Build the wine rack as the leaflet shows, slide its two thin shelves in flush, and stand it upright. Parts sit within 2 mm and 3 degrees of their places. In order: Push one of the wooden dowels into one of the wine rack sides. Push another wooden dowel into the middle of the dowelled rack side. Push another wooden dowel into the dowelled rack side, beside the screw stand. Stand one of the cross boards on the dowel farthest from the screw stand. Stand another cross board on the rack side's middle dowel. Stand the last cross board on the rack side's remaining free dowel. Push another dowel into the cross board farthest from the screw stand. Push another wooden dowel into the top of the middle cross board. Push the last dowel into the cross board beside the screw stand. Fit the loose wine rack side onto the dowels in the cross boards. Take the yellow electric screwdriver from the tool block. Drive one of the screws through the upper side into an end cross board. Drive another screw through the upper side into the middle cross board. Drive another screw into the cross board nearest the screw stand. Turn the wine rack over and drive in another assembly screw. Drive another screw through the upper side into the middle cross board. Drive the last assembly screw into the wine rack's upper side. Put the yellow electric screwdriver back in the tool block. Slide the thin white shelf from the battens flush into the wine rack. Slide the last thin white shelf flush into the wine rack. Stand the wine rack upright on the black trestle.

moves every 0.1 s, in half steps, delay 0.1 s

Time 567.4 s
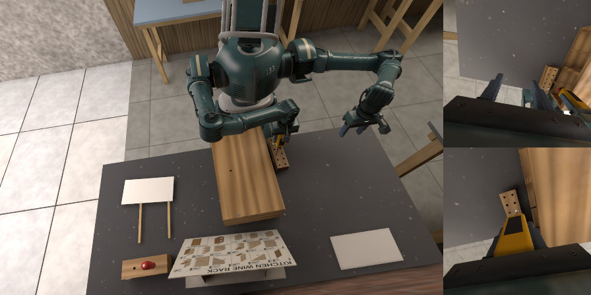C561 R541727384500600499401500487042e470660359 L602700370498600499401498485058e641668432

R500506500
R500492500
R500476500
R501452502
R500436503
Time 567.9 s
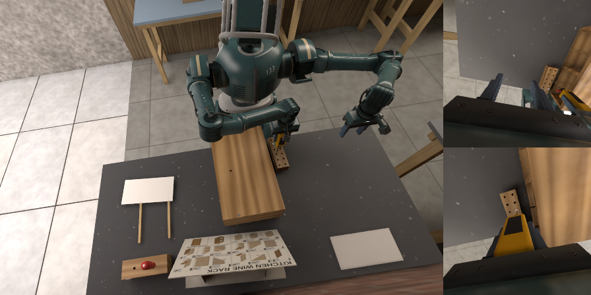C561 R541724384500600499401500486042e470659359 L603700370498600499401498485058e641668432

R496426498
R490422495
R478414487
R466406482
R457402479
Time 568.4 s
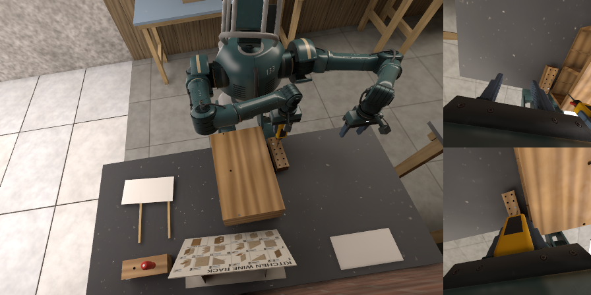C561 R537704382500600499401500486042e466650360 L603700370498600499401498485058e641668432

R457404479
R452410476
R442420471
R427444463
R415466455e413492510
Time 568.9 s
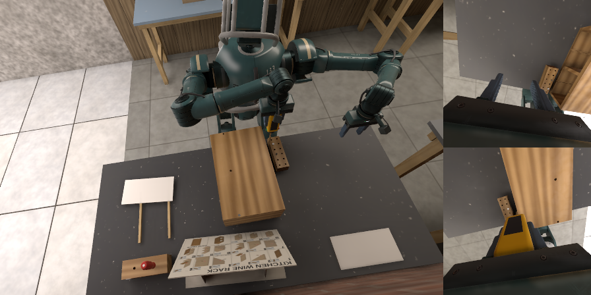C561 R524681375500600499401500486042e453641362 L603700370498600499401498485058e641668432

R408486453e403494516
R404496451e404504518
R405506453e410520515
R407514451e414532514
R410524452e421538516
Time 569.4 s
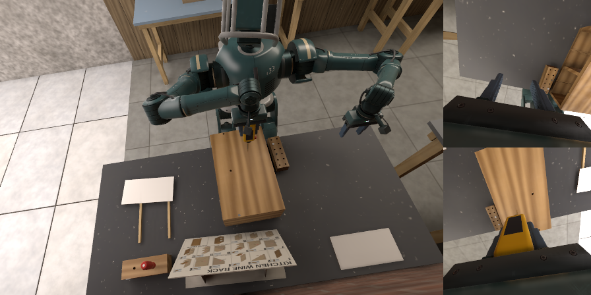C561 R500680363500600499401500486042e429642366 L602700370498600499401498485058e641668432

R415534455e426540519
R437540468e444534518
R462536480500498500500
R482522492
hold
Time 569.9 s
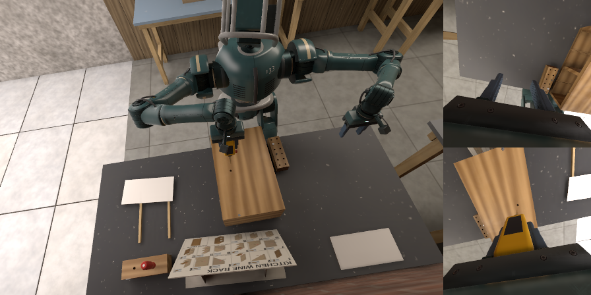C561 R484689354500600499401500486042e413651370 L602700370498600499401498485058e641668432

hold
hold
hold
R519490497
R539484493
R569486488
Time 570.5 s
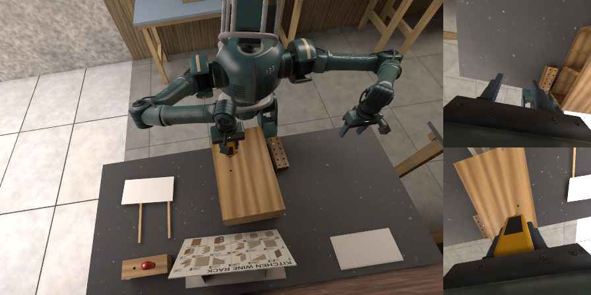C561 R486688353500600499401500486042e413651370 L602700370498600499401498485058e641668432

R590494485500502500500
R603498484
R603498484
R603498484
R602502483
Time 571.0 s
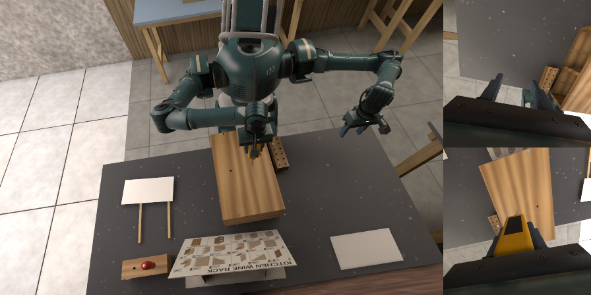C561 R509687350499600500401499486042e434647362 L602700370498600499401498485058e641668431

R599514482
R595530484500502500500
R586548486
R576564487
R565578489
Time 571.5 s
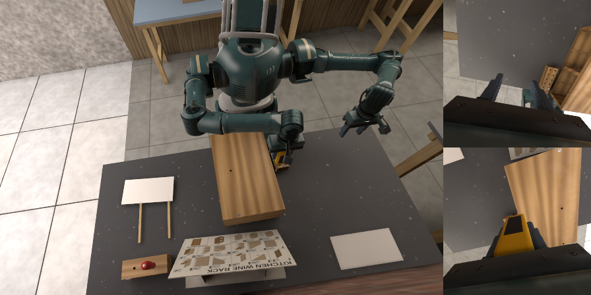C561 R534695346499600500401499487042e459649359 L603700370498600499401498485058e641668431

R555582489
R543572491
R532554494
R516528497
hold
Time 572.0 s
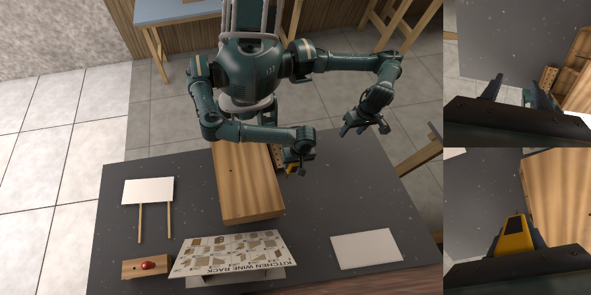C561 R546712344499600500401499487042e472659359 L603700370498600499401498485058e641668431

R500498500
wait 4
L498500501
hold
hold
hold
B496500500
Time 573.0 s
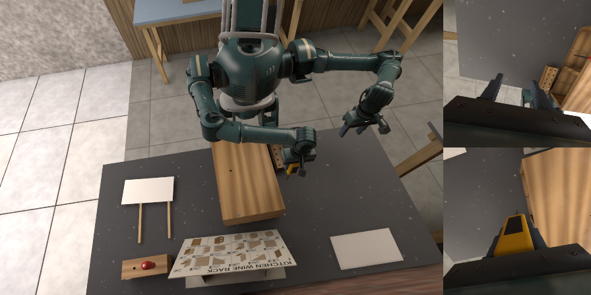C561 R546713344500600500401500487042e472659359 L602700370498600499401498485058e641668432

B485500500
B470500500
B455499500
B445499500
B441499500
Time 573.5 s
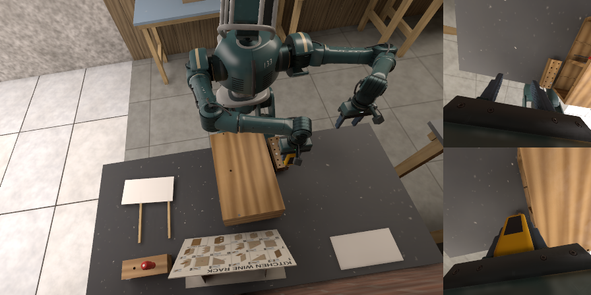C561 R544713357499600501401500487042e471659370 L600700384498600499401498485058e640668442

B443500500
B450500500
B462500500
B477499500
hold
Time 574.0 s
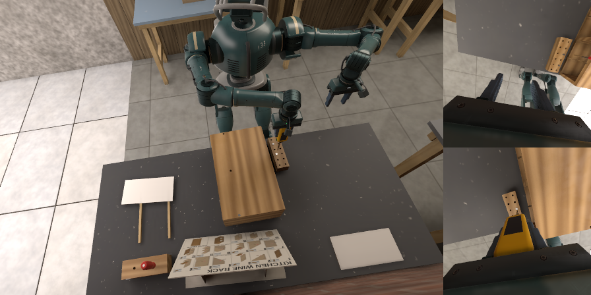C561 R540712384500600500401500487042e467659397 L597700410498600498401498485058e636668469

hold
hold
hold
hold
hold
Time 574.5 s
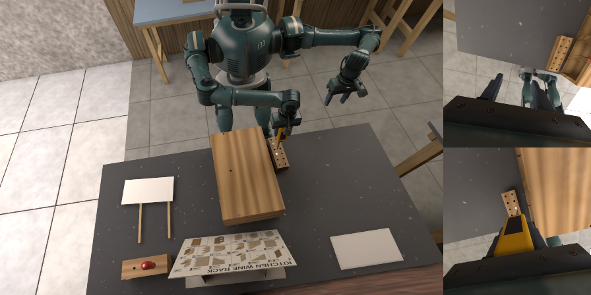C561 R540713383500600500401500487042e466659398 L596700410498600499401498485058e635668471

hold
R501538510
R502570517
R500560516
R500520506500498500500
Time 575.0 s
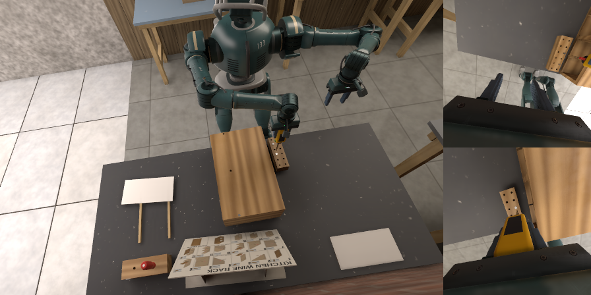C561 R540722386499600500401499487042e466663398 L596700410498600499401498485058e635668471

hold
R500496500
hold
hold
hold
R503506492
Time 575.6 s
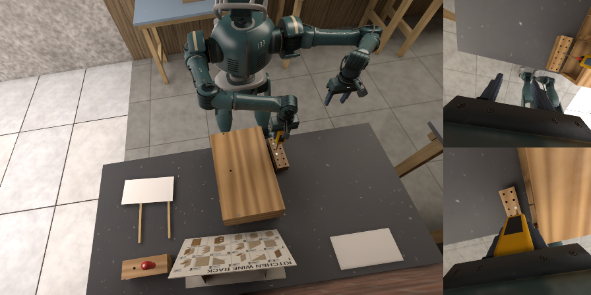C561 R540723386500600500401500486042e466664398 L596700410498600499401498485058e635668471

R505512485
R505514488
R503510495
R500508500
R500506500
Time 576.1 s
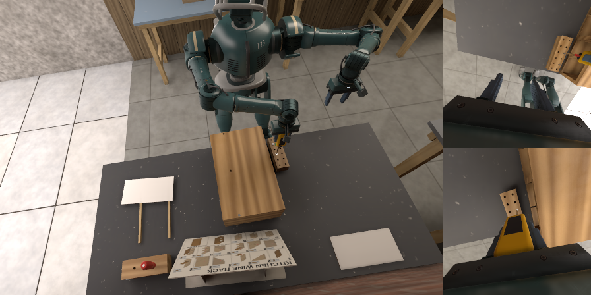C561 R541726384500600500401500486042e467666398 L596700410498600499401498485058e635668471

R500506500
R500506500
hold
R498504501
hold
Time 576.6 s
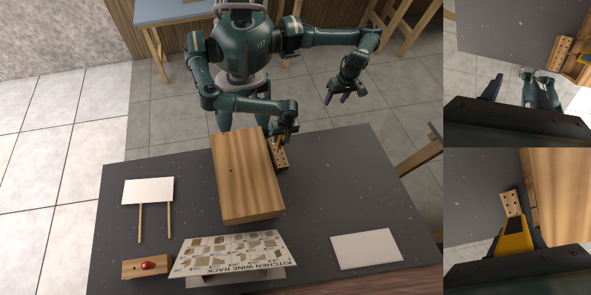C561 R541727384500600500401500486042e467667398 L596700410498600499401498485058e635668471

hold
hold
hold
hold
hold
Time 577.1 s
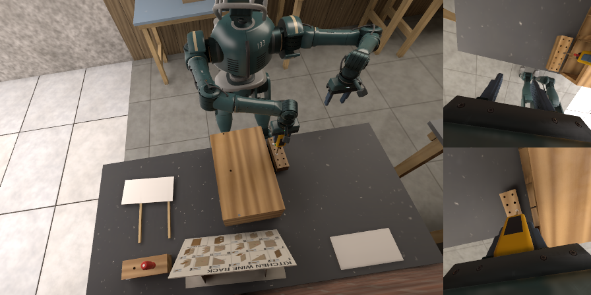C561 R541727384500600500401500486042e467667398 L596700410498600499401498485058e635668471

hold
hold
R500490500
R500472500
R500448500
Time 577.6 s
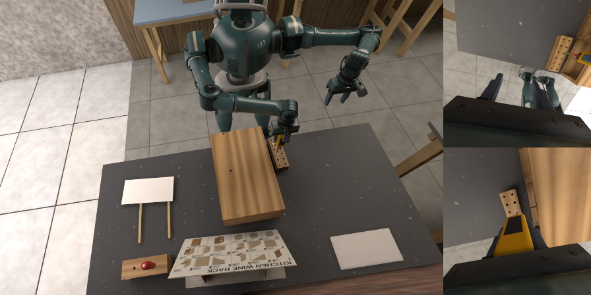C561 R541726384499600500401500486042e467666398 L596700410498600499401498485058e635668471

R500434500
R496426498
R490420495
R475412487
R464406483
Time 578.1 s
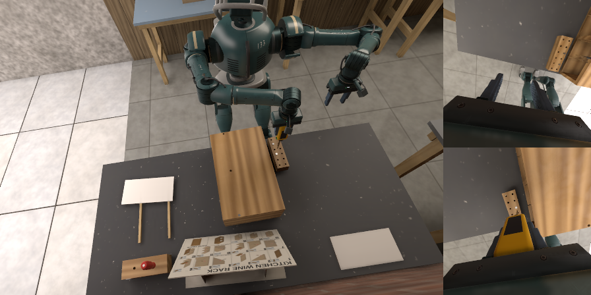C561 R540708383499600500401499486042e466658399 L596700410498600499401498485058e635668471

R457402482
R455402479
R449410475
R442420471
R427444463e447472506
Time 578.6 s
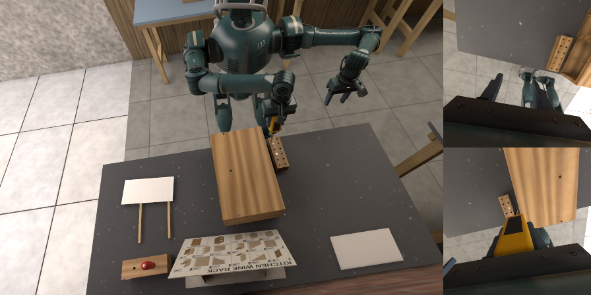C561 R528684377499600500401499486042e459647401 L596700410498600499401498485058e635668471

R414468456e433476506
R404488454500500500500e425488502
R402496453e428500500
R405506453
R407514451
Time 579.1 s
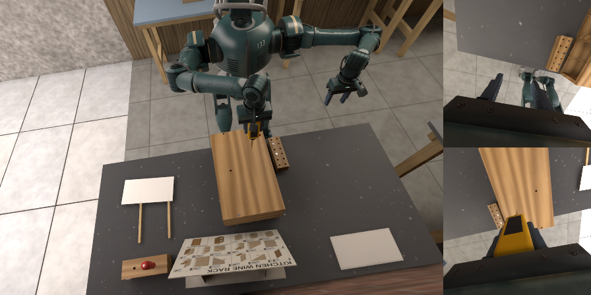C561 R505679365500600500401500486042e443643401 L596700410498600499401498485058e635668471

R408526453
R414534456
R435538469
R460536482
R482522492
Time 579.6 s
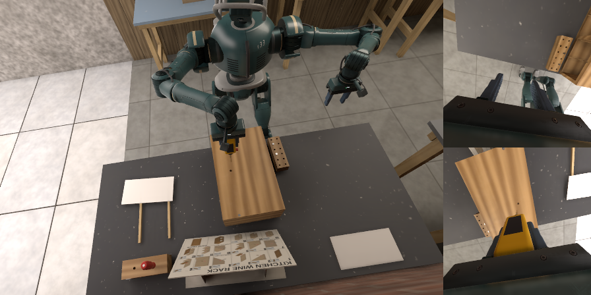C561 R485687355500600500401500486042e428648401 L596700410498600499401498485058e635668471

hold
hold
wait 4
R502498499
hold
hold
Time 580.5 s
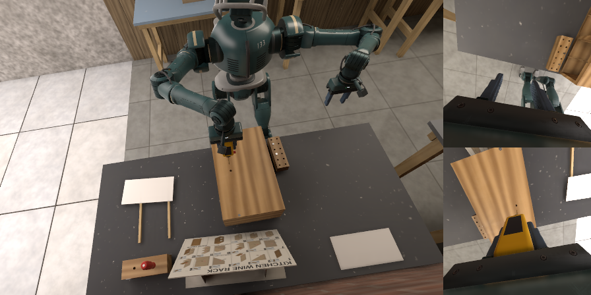C561 R483689354499600500401499486042e426650401 L596700410498600499401498485058e635668471

hold
R516488510
R536480519
R563482535
R583492547
R596496554
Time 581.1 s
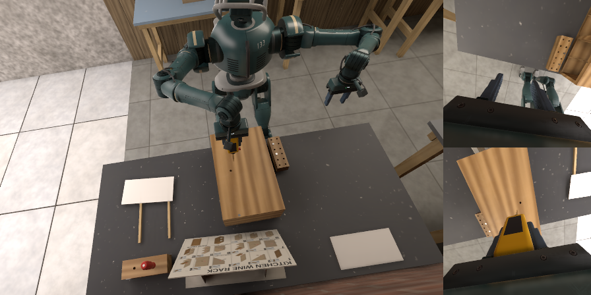C561 R490687357499600500401499486042e430648401 L596700410498600499401498485058e635668471

R598498555499500498500
R597498553
R594502553
R592514550
R588532548
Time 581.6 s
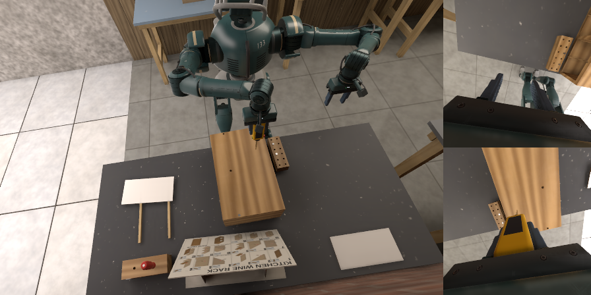C561 R512687370500600499401500486042e446646400 L596700410498600499401498485058e635668471

R578554543
R567572537
R555586529e543530497
R547592526
R540592521
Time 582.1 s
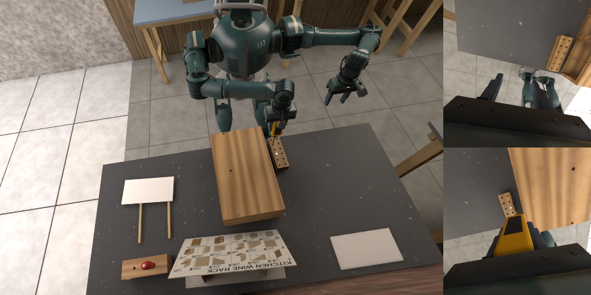C561 R534702382500600499401500486042e460652399 L596700410498600499401498485058e635668471

R534586518
R519566510
R507546505
R500522500
R500506500
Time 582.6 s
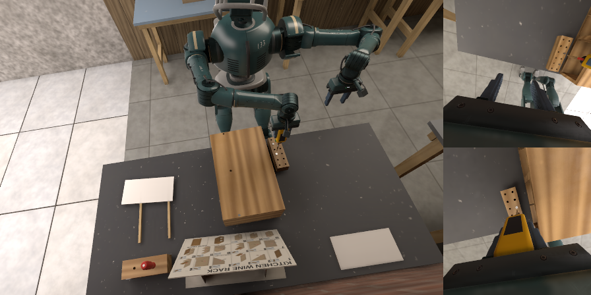C561 R541722386500600500401500486042e466661398 L596700410498600499401498485058e635668471

hold
hold
hold
R499504493
R499512487
R499514490
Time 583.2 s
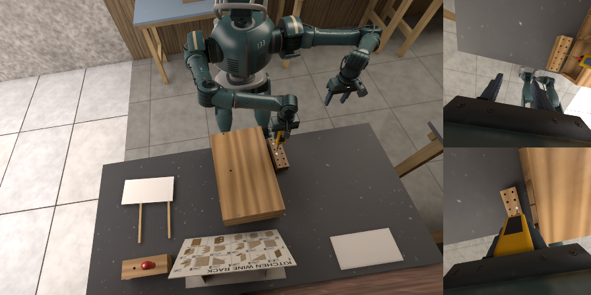C561 R541723386500600500401500486042e466662398 L596700410498600499401498485058e635668471

R500510497
R500508500
R500506500
R500506500
R500506500
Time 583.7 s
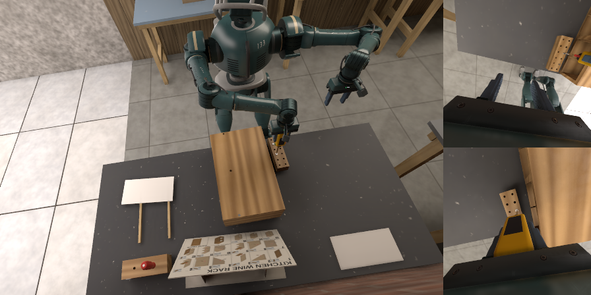C561 R541726384500600500401500486042e467663398 L596700410498600499401498485058e635668471

hold
R500502500
hold
hold
hold
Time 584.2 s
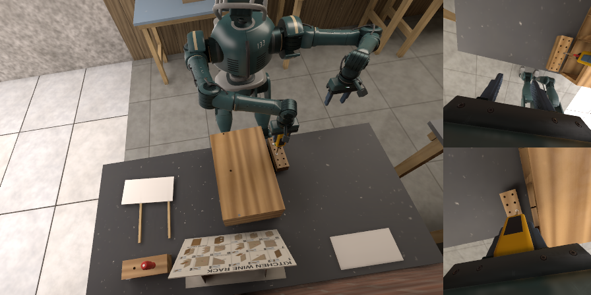C561 R541727384500600499401500486042e467664398 L596700410498600499401498485058e635668471

hold
R502502499
hold
R503504500
R503504503500500500500
R501504504
R497504503
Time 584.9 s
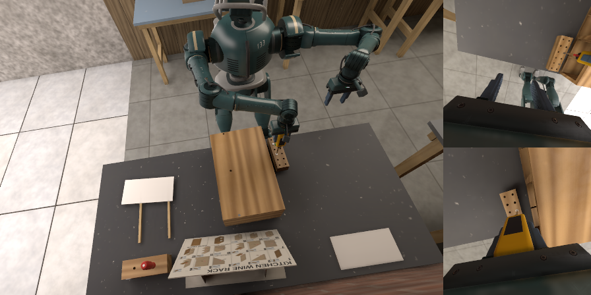C561 R541727384500600499401500486042e467664398 L596700410498600499401498485058e635668471

R494502500
hold
R497498497
R499498496
R500498494
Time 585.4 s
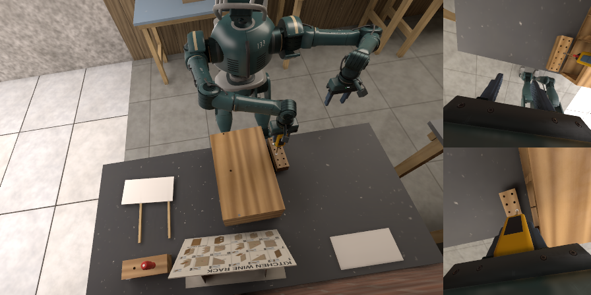C561 R541728385500600500401500486042e466664398 L596700410498600499401498485058e635668471

R502498496
R504498499
R503498500
R501498502
R498498501
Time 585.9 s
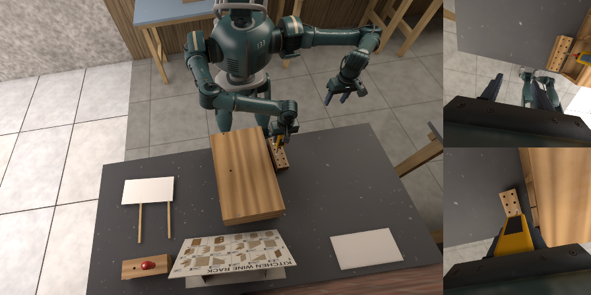C561 R541728384500600500401500486042e467664398 L596700410498600499401498485058e635668471

hold
hold
hold
R500478500
R500456500
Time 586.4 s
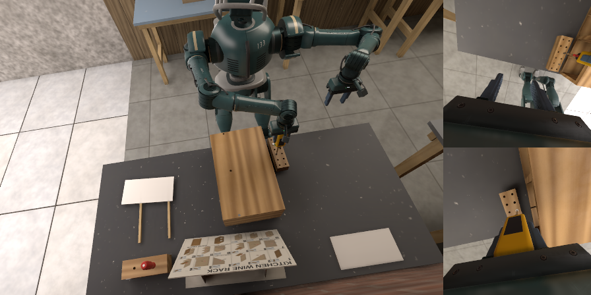C561 R541728384500600500401500486042e467664398 L596700410498600499401498485058e635668471

R500442500
R501444502
R501446502
R501450502
R500466500
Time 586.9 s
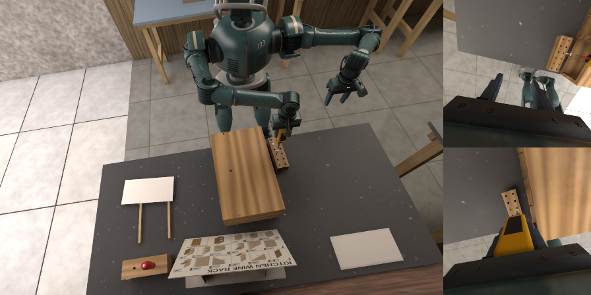C561 R541715384500600500401500486042e467658399 L596700410498600499401498485058e635668471

hold
hold
hold
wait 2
R493478498
R485456492
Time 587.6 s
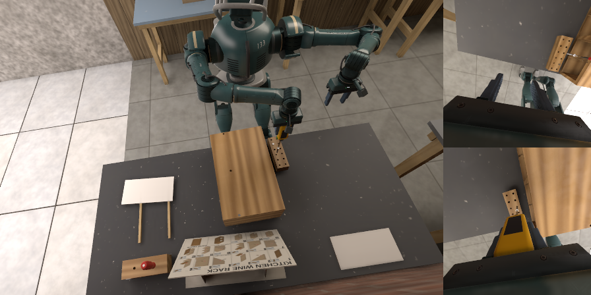C561 R541711384500600500401500486042e467656400 L596700410498600499401498485058e635668471

R471428485
R463414482
R457404479
R456406477
R448414474
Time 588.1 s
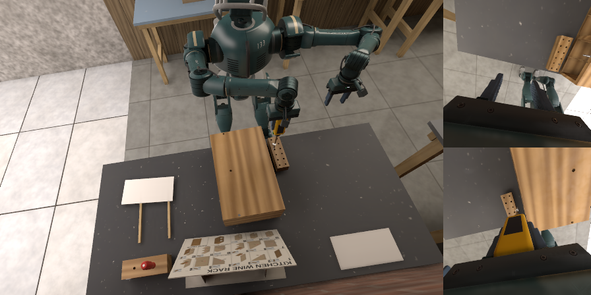C561 R534694380500600499401500486042e461648401 L596700410498600499401498485058e635668471

R438426469
R425452462
R415476455
R408492453
R408498453
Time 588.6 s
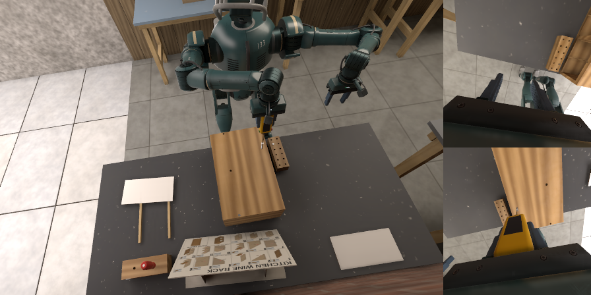C561 R517679371500600499401500486042e450642401 L596700410498600499401498485058e635668471

R408506453
R410514452
R411524453
R416532456
R438538469
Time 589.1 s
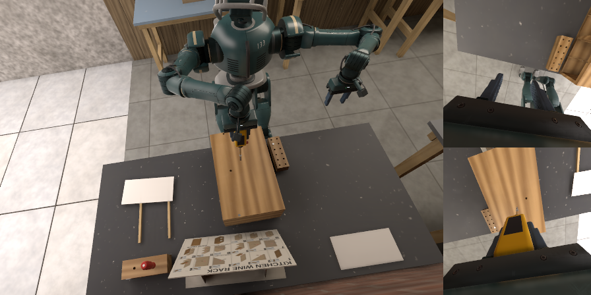C561 R493681358500600500401500486042e433646401 L596700410498600499401498485058e635668471

R462538480
R485522492
R496506498
hold
R500496500
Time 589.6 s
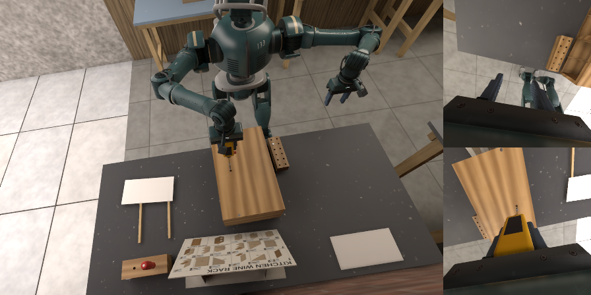C561 R484689354500600499401500486042e427650401 L596700410498600499401498485058e635668471

hold
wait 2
R503506497
R503514495
R502516496
R500510497
